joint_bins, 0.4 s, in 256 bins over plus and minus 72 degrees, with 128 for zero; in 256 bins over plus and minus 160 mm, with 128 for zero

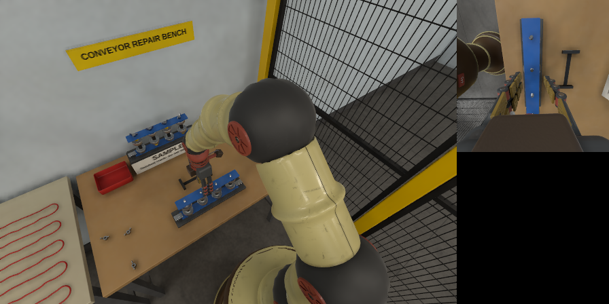R joints -16 4 36 102 0 37 -91, 491 135 165, 0 0 -100, 96 29 0, 52. Torso joints 273. Base. Camera 48 168 938, 59 -19 -79, -30 -95 0

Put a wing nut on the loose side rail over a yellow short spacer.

109 133 126 121 128 131 136 101 128 128 128 128
